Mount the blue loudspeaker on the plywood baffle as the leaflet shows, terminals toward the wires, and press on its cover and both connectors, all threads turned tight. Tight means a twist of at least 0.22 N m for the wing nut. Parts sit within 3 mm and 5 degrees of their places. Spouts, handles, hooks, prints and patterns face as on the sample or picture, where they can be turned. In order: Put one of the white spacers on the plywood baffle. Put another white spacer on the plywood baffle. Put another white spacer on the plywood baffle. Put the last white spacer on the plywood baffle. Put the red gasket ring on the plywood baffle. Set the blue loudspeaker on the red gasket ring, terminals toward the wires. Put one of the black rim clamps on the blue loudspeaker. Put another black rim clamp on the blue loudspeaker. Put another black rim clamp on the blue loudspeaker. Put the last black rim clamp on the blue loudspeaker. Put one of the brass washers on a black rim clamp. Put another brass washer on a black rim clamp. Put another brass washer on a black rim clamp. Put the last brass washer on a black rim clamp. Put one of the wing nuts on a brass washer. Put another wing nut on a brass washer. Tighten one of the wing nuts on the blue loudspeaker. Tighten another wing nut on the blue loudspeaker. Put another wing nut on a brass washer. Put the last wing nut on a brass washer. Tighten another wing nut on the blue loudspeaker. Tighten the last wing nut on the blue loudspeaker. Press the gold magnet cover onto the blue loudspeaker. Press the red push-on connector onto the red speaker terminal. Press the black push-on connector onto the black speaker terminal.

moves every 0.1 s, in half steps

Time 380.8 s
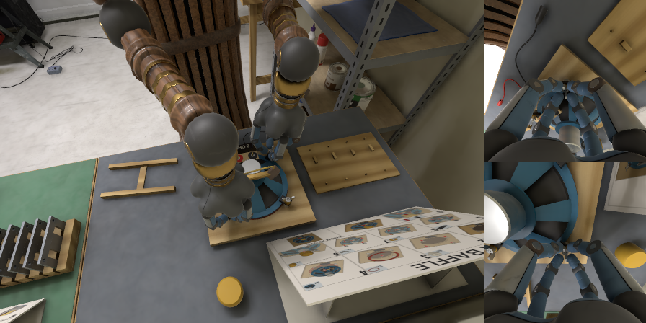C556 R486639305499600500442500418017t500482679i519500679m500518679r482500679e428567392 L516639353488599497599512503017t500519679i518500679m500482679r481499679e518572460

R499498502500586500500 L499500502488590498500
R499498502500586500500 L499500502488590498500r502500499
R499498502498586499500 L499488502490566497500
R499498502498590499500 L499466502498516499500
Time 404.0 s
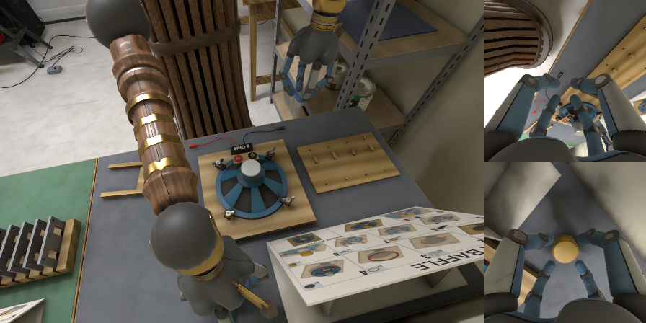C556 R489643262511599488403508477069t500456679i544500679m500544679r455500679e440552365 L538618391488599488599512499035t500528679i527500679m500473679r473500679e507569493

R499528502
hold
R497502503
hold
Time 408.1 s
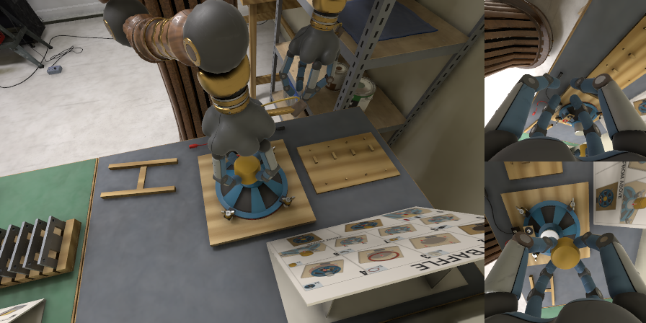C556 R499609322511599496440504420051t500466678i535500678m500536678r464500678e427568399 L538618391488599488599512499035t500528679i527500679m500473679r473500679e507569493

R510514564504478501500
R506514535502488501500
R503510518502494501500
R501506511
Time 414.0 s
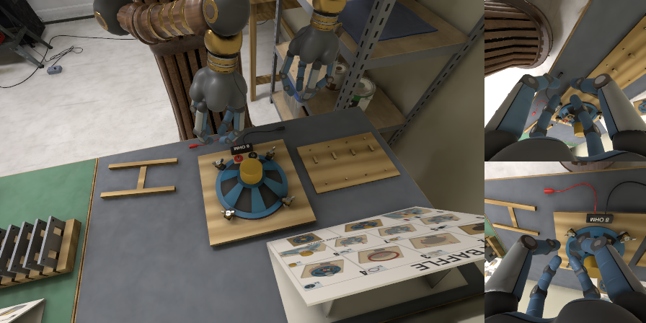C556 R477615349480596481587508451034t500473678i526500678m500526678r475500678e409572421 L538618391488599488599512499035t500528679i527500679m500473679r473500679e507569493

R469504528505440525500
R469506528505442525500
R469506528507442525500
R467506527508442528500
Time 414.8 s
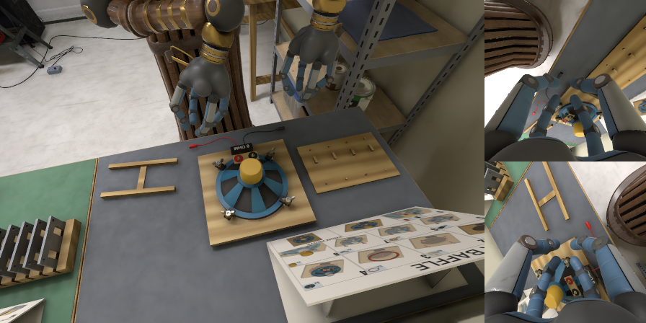C556 R463618360464588468580546537036t500472679i527500679m500527679r473500678e397571430 L538618391488599488599512499035t500528679i527500679m500473679r473500679e507569493

R469516528515446532500
R469524528517448532500
R469536528521452535500
R474556523523462534500
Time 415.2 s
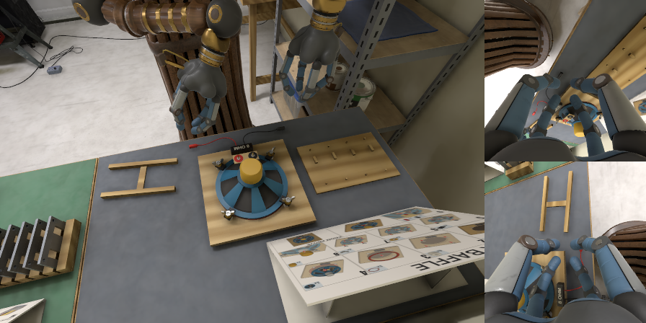C556 R456624366456582464544555571036t500472679i527500679m500527679r473500678e391570432 L538618391488599488599512499035t500528679i527500679m500473679r473500679e507569493

R481568515524474530500
R491554508517488520500
R499534504510498509500
R499520502
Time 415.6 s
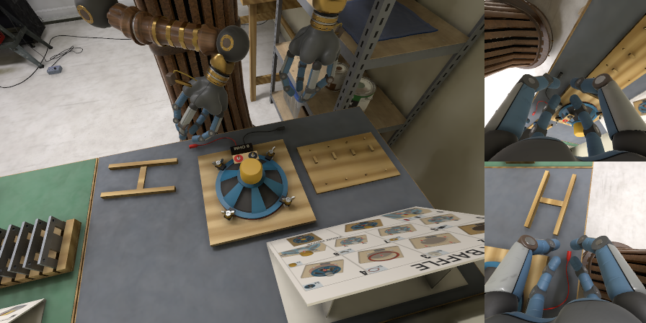C556 R453636368446578469526551582036t500472679i527500679m500527679r473500678e395571429 L538618391488599488599512499035t500528679i527500679m500473679r473500679e507569493

R498512501502502501500
hold
R499500502
hold
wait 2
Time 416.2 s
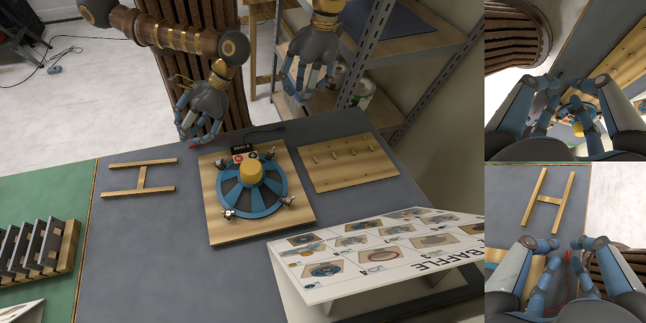C556 R453637368446578470527550582036t500472679i527500679m500527679r473500678e396571429 L538618391488599488599512499035t500528679i527500679m500473679r473500679e507569493

hold
hold
R498514501505502504500
R496530499510504507500
R496536499510504509500
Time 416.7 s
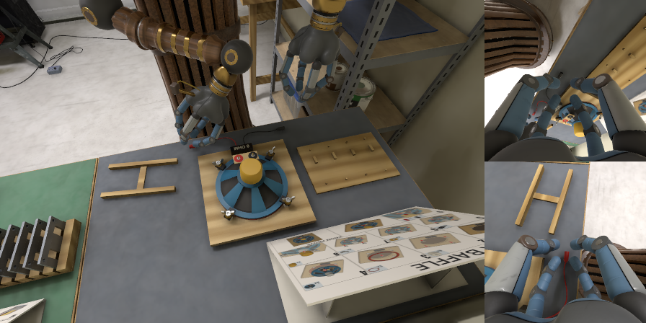C556 R452642368442578475526547584036t500472679i527500679m500527679r473500678e398572428 L538618391488599488599512499035t500528679i527500679m500473679r473500679e507569493

R498536499508502507500
R499532502505502504500
R499524502
R499512502
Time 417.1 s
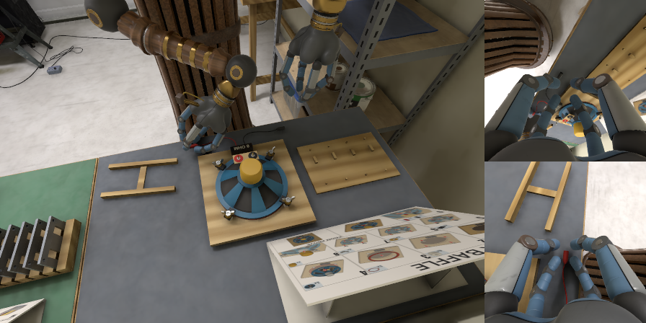C556 R452648368439576478526545585035t500472679i527500679m501526678r474499678e402572425 L538618391488599488599512499035t500528679i527500679m500473679r473500679e507569493

R498504501t500503500i498500501m500499501r502500501
Rt500505500i496500500m499497501r503501501
R498504501t500505500i495500500m499497501r504501501
Rt500505500i494500500m499496501r505502500
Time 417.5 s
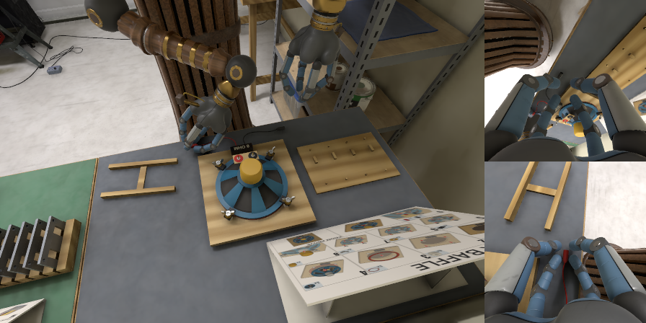C556 R453649368440577478526545585026t500477679i524500679m502523678r478498679e402572425 L538618391488599488599512499035t500528679i527500679m500473679r473500679e507569493

R496504501t500505500i495500500m499496500r505502500
R496504501t500505500i494500500m498496500r505502500
Rt500505499i494500499m498496500r504501500
Rt500505500i494500500m498501501r504501501
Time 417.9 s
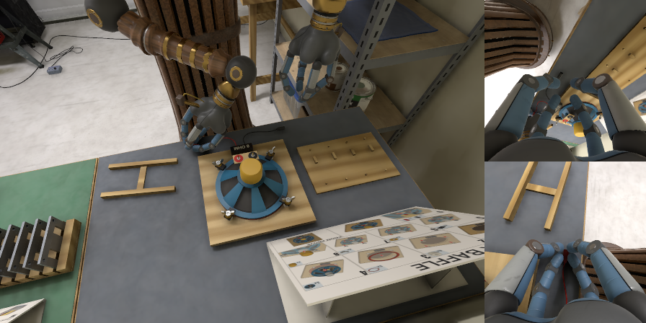C556 R453649368440577478526545585016t500483679i517500679m502518679r483499679e402572425 L538618391488599488599512499035t500528679i527500679m500473679r473500679e507569493

Rt500505500i494500500r505501500
Rt500504500i495500500r506501500
Rt500505500i494500499r507502499
Rt500505500i494500499r508502499
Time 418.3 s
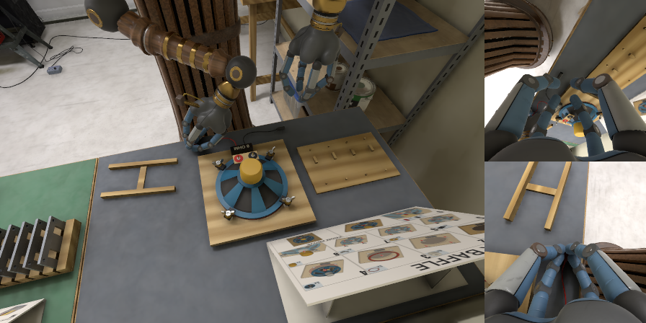C556 R453649368440577478526545585011t500488679i512500680m502519679r486498681e402572425 L538618391488599488599512499035t500528679i527500679m500473679r473500679e507569493

Rt500505499i494500499r508502498
R501492498494500500500t500502498i497499498m498498499r506502497
R506480494485504500500t500504497i494499496m498495498r508502495
R514472488473508498500r508501495
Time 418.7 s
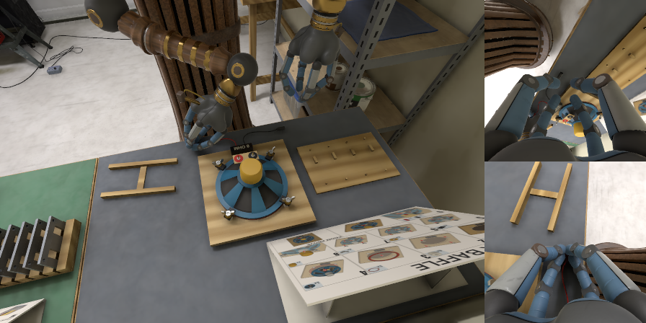C556 R454646366440575473528552581011t500489679i510501679m502520679r487499680e402572425 L538618391488599488599512499035t500528679i527500679m500473679r473500679e507569493

R523472480463510497500t500505498i494499497m498493497r508501495
R528480477457512495500r508501496
R528492477458512494500
R522500482464508493500
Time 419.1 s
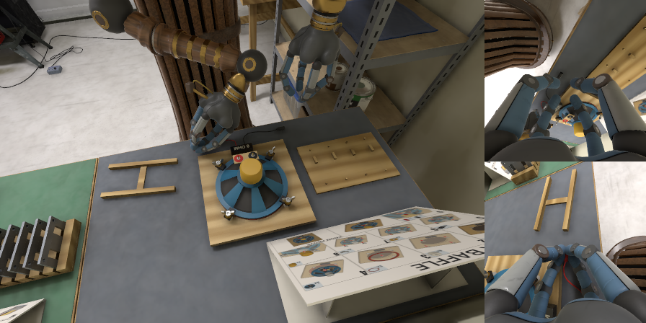C556 R460643361439566457537572559010t500490679i510502679m503519679r487499680e406572424 L538618391488599488599512499035t500528679i527500679m500473679r473500679e507569493

R516502488472506496500t500503498
R509504492484504497500
R502510494i495499497
R499510496
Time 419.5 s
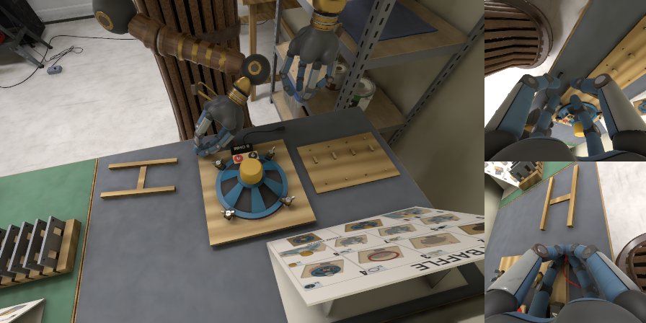C556 R462644358439563452539577550010t500490679i510502679m503519679r487499680e409572422 L538618391488599488599512499035t500528679i527500679m500473679r473500679e507569493

R499506498r508502496
R499504498t500502498i497499498m497496498r506502496
Rt500496499i503499499m496498499r499502498
Rt500491500i508499500m496501500r493502499
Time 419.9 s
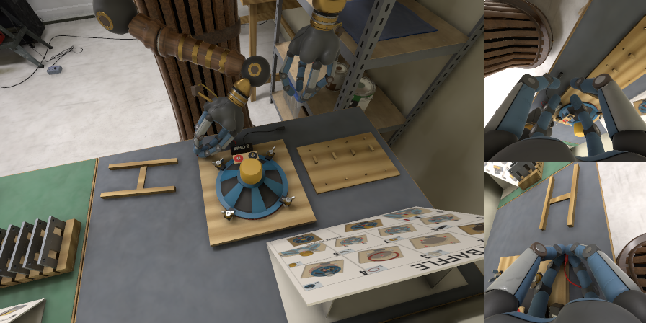C556 R462645358439563452539577550011t500487678i512501678m504518678r487498679e409572422 L538618391488599488599512499035t500528679i527500679m500473679r473500679e507569493

Rt500491500i510500500m496502500r492503499
R500502500498500499500i507500501m495502501r492503500
Rm495502501r493502501
R499500498m494502501r497501501
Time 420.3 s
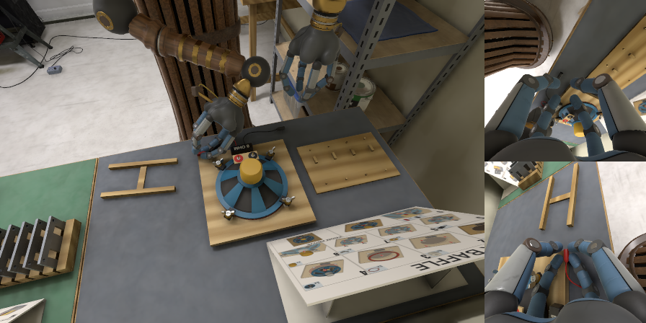C556 R462645358439562451539577550021t500479678i520501679m503520679r480500678e409572422 L538618391488599488599512499035t500528679i527500679m500473679r473500679e507569493

R499502498m494501501
R501504498t500501500i500499500m493501500r499500501
Rt500500501i499499500m493500500r498501501
R499502498t500504500i495499500m499499499r498501501
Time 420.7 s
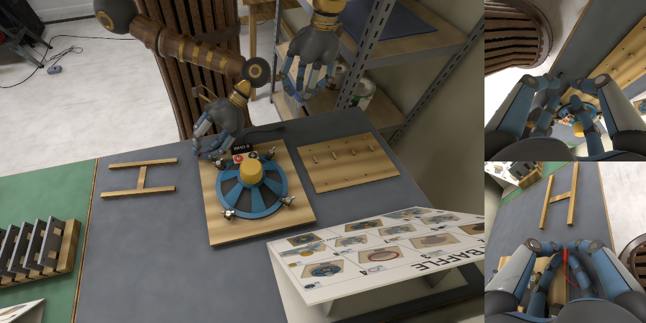C556 R462646358439562451539577550022t500480679i519500679m498521679r481498678e410572422 L539618391488599488599512499035t500528679i527500679m500473679r473500679e507569493

Rt500505500m502499500
Rt500505500i494500500
Rt500505500i494500499r498502501
Rt500505500i494500499
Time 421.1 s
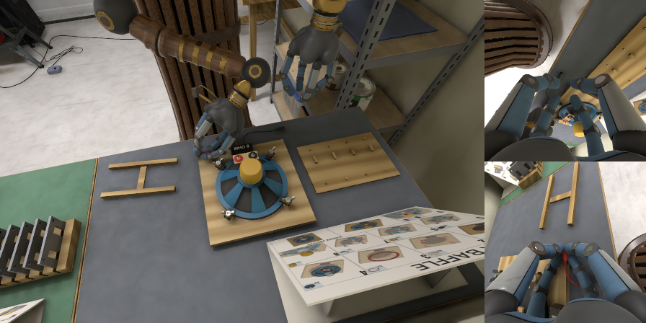C556 R462646358439562451539577550016t500486679i513500679m500521680r481498678e410572422 L538618391488599488599512499035t500528679i527500679m500473679r473500679e507569493

Rt500505500i494500499m500499499
Rt500502500i495500500
Rt500502499i498500499m500497499r499502501
Rt500506496i493500495m500492496r505501497
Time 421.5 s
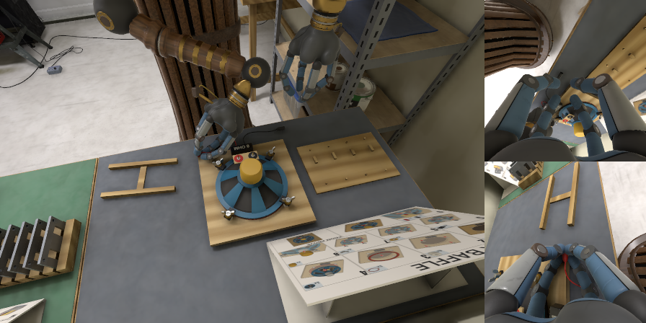C556 R462646358439562451539577550013t500488680i510500680m500520679r481498678e410572422 L538618391488599488599512499035t500528679i527500679m500473679r473500679e507569493

Ri493500495m500491496r506501497
Rt500506496i492500495m500491496r508501496
Rt500507497i491499495m499491496
Rt500508496i490499494m499491495r508501496
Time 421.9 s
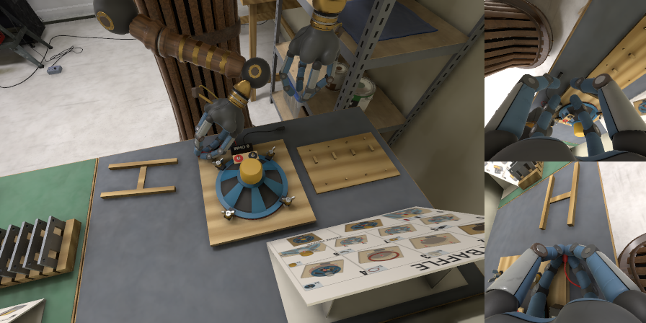C556 R462646358439562451539577550010t500489679i509500678m501518678r482498677e410572422 L538618391488599488599512499035t500528679i527500679m500473679r473500679e507569493

Ri489499494m499490495r509501496
Rt500509495i488499493m498489494r510502495
Rt500510494i486499492m498488494r511502494
Rt500510494m498487493r512502493
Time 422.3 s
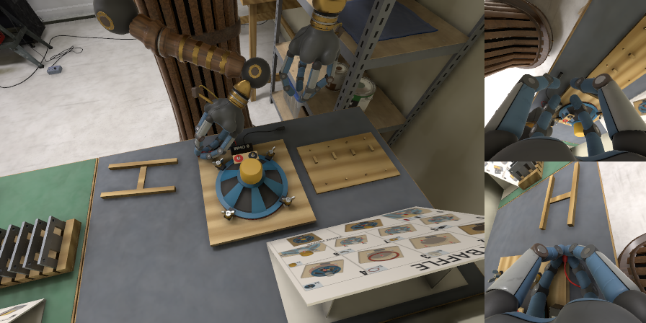C556 R462646358439562451539577550008t500490678i508500678m501518678r482498677e410572422 L538618391488599488599512499035t500528679i527500679m500473679r473500679e507569493

R500488500501500496500
R504470501502500492500
R512460502508498481500t500506497i490501494r514502493
R520458502514498467500t500505497m497487493r514502492
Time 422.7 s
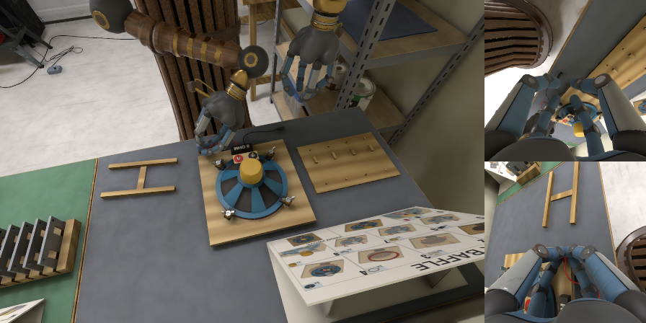C556 R464640358447571454547570554005t500493677i506500677m501517678r482498677e406572424 L539618391488599488599512499035t500528679i527500679m500473679r473500679e507569493

R529460502518498453500
R533464502518498447500
R534466498521500446500t500506496i490500493
R535468496523500446500m496488494
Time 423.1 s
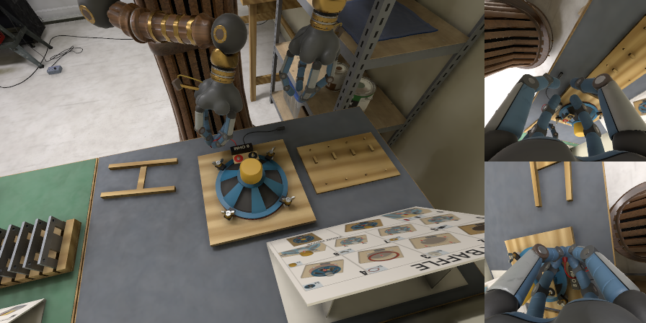C556 R473632358480592467569537562005t500493676i506500677m501517678r482498677e396571430 L538618391488599488599512499035t500528679i527500679m500473679r473500679e507569493

R535472490521500444500i489500493r513502493
R532476483521498444500
R530482476523498444500m500486492r512502494
R529486465525500445500
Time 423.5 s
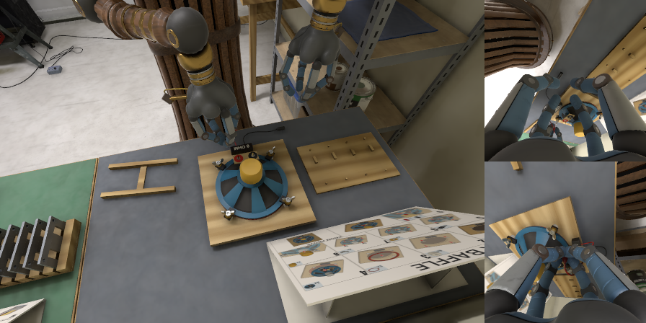C556 R482627354521596484575495566005t500493676i506501677m501517678r483498677e391570435 L538618391488599488599512499035t500528679i527500679m500473679r473500679e507569493

R525492459523500446500
R523496459521498452500
R517502465515500463500
R508508480509500478500
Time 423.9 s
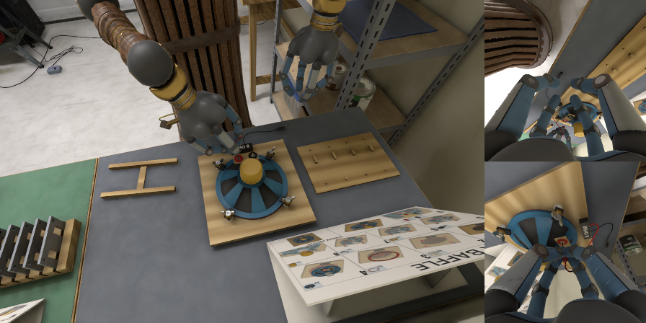C556 R488627346550587497568463563004t500494676i506501677m502517678r483498677e393570434 L538618391488599488599512499035t500528679i527500679m500473679r473500679e507569493

R503510490506500487500m498487493
R503508497502500492500
R500504500501500496500
hold
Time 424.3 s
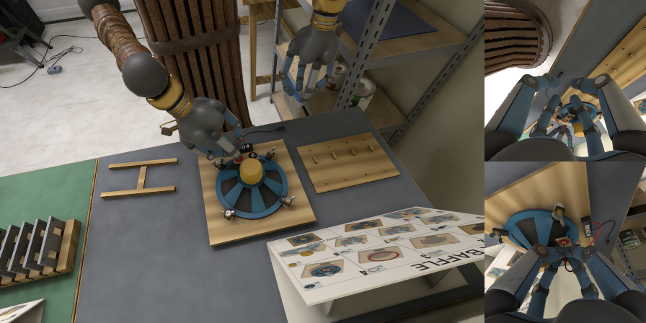C556 R489628345554584499566458562004t500494676i507501677m502517678r483498677e394571433 L538618391488599488599512499035t500528679i527500679m500473679r473500679e507569493

R500500500
hold
hold
hold
hold
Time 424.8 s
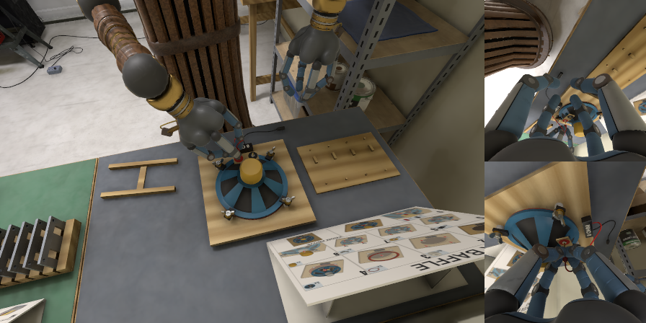C556 R489628345554584499566458562004t500494676i507501677m502517678r483498677e394571433 L538618391488599488599512499035t500528679i527500679m500473679r473500679e507569493

hold
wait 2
R499500502501502504500
R499500502504502507500
R501502502505502510500
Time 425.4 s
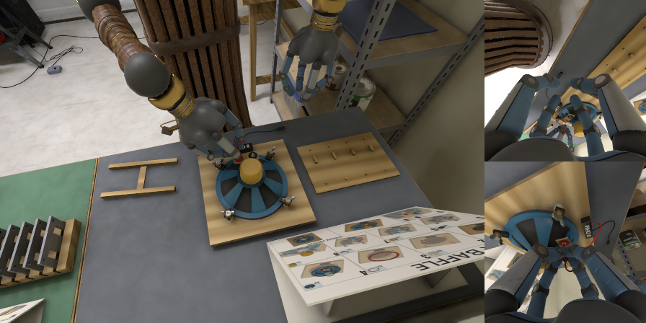C556 R489628345552586500568459561004t500494676i507501677m502517678r483498677e395571432 L538618391488599488599512499035t500528679i527500679m500473679r473500679e507569493

R502504501505502510500
R502504501
R499508502501500502500
R499510504
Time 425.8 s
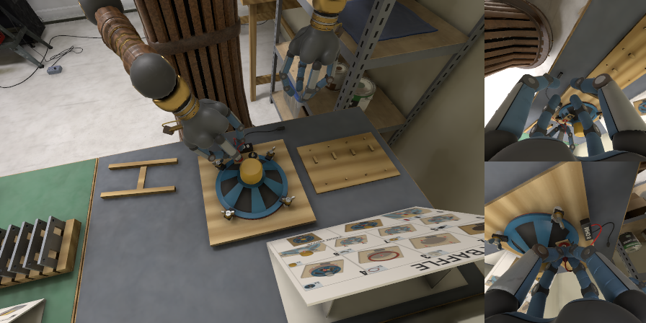C556 R489630345547588502570461559004t500494676i507502677m502517678r483498677e397571430 L538618391488599488599512499035t500528679i527500679m500473679r473500679e507569493

R499508502
R499510502
R499510502
R499508502
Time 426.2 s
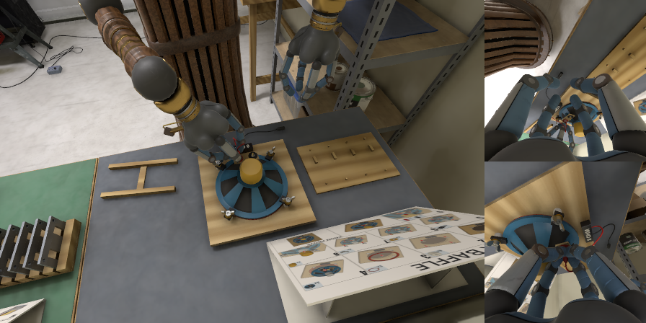C556 R489631345548588501570461559005t500493676i507503677m502517678r484498676e397571430 L538618391488599488599512499035t500528679i527500679m500473679r473500679e507569493

hold
hold
Rr509502495
hold
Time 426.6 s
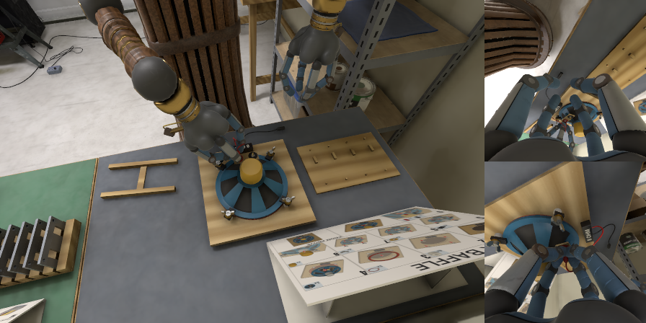C556 R489631345548588501570461559005t500493676i507503677m502517678r485498676e397571430 L538618391488599488599512499035t500528679i527500679m500473679r473500679e507569493

hold
hold
R499502504t500508496i486497491m498484491r511502494
R497500503
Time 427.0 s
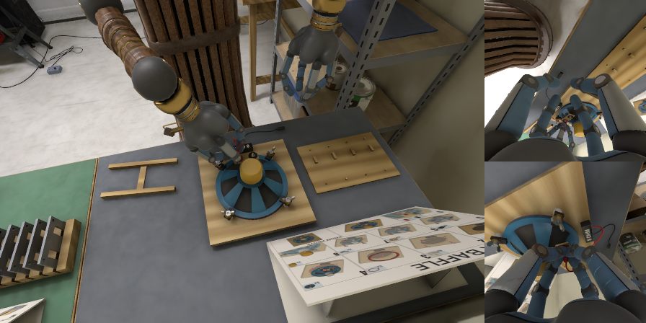C556 R489631345548588501570461559005t500493677i507503677m502517678r485497676e397571430 L538618391488599488599512499035t500528679i527500679m500473679r473500679e507569493

Rt500502498i493497494m498490494r507503496
Rt500491500i506497499m498500498r498503500
Rt500484502i515497501m498507501r491503503
Rt500485502i516498502m498508501r490503503
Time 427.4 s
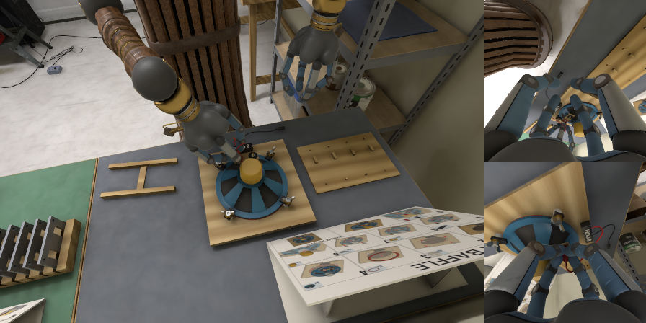C556 R489632345547588502570461559016t500484677i513501676m501520678r482498677e397571430 L538618391488599488599512499035t500528679i527500679m500473679r473500679e507569493

Rm498507502r491502503
Ri506500501m499503500r496501501
Rm500501500r499500500
hold
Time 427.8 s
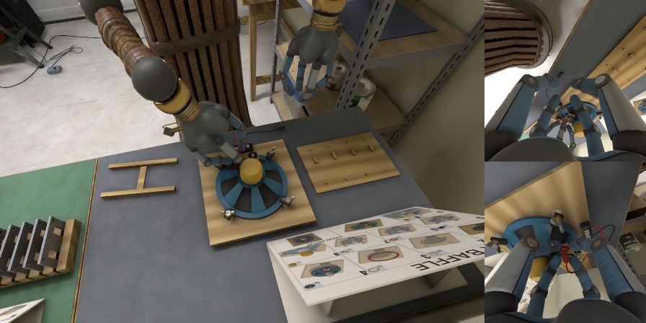C556 R489632345547588502570461559030t500476679i525500679m500525678r476500679e397571430 L538618391488599488599512499035t500528679i527500679m500473679r473500679e507569493

hold
R500496500498498499500
R499490502496492505500
R501482502492486512500r499500501
R504472501488476519500
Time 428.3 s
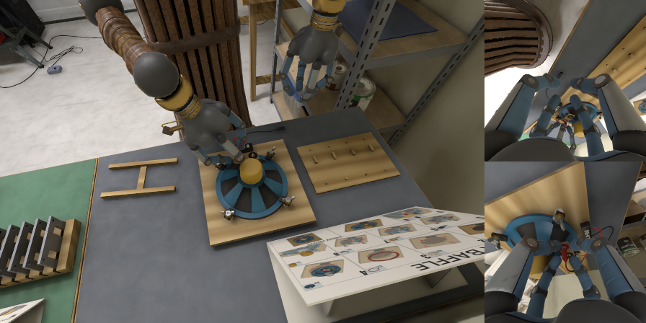C556 R489630345544590501568466565030t500476679i525500679m500525678r475500679e398571429 L538618391488599488599512499035t500528679i527500679m500473679r473500679e507569493

R504466501486466525500
R508470502487460529500
R513474500488458532500
R515480500490458533500
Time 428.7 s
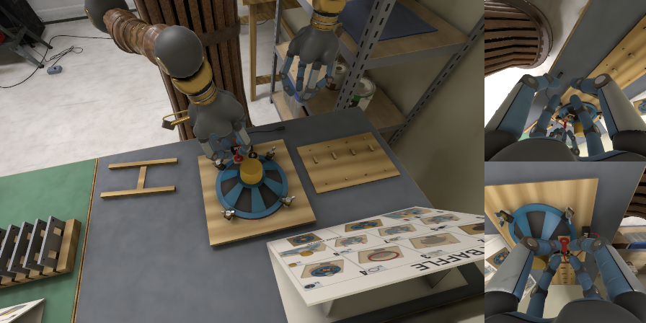C556 R490624345523597501552486585030t500476679i525500679m500525678r475500679e405572421 L538618391488599488599512499035t500528679i527500679m500473679r473500679e507569493

R514486502492460533500t500502500i498500500m500498500r504500499
R510492501496466528500t500505500i495500500m500496500r506500499
R508498500498472520500
R504506501498484512500t500505500i495500500m500496500r505500500
